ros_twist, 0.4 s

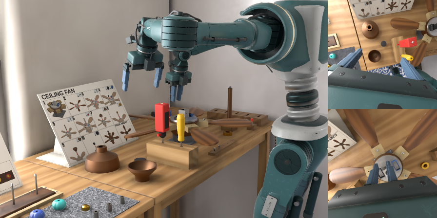R 563 -104 970, 20 -8 -98, -30 -95 2, 22. L 446 297 1102, 31 -15 -94, -42 -91 0, 110. Base. Camera -422 1430 1358, 55 -80 -23, -83 -56 -1

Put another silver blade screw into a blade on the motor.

right_twist: {linear: {x: -0.213, y: -0.029, z: 0.095}, angular: {x: -0.03, y: 0.03, z: 0.19}}
right_gripper: {position: 0.022}
left_twist: {linear: {x: 0.000, y: 0.000, z: 0.000}, angular: {x: 0.00, y: 0.00, z: 0.00}}
left_gripper: {position: 0.110}
cmd_vel: {linear: {x: 0.000, y: 0.000}, angular: {z: 0.000}}
